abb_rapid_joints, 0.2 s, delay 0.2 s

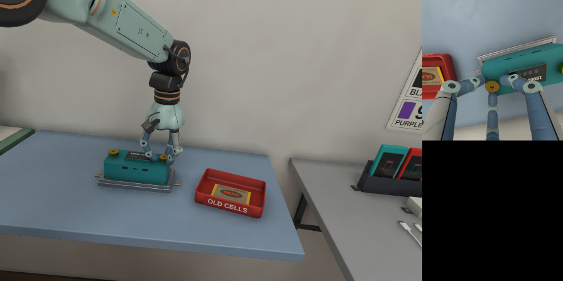R joints 27 39 66 5 66 -72, 535 -276 932, 0 0 -100, 73 68 0, 32, tips 0 -24 147, 21 12 147, -20 12 146. Torso joints 221. Camera -53 -348 1275, 90 -7 -44, -2 -99 12
MoveAbsJ [27.0,38.8,66.2,5.0,66.1,-71.6], vmax, fine, tool0;
g_MoveTo 31.5;
Set_thumb [0.0,-24.0,146.7];
Set_index [20.6,11.6,146.6];
Set_middle [-20.4,12.0,146.3];
Set_torso [221.5];

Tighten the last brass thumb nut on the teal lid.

MoveAbsJ [27.0,38.6,66.5,5.1,66.1,-126.9], vmax, fine, tool0;
g_MoveTo 31.2;
Set_thumb [0.0,-24.1,146.7];
Set_index [20.7,11.6,146.5];
Set_middle [-20.1,11.5,146.3];
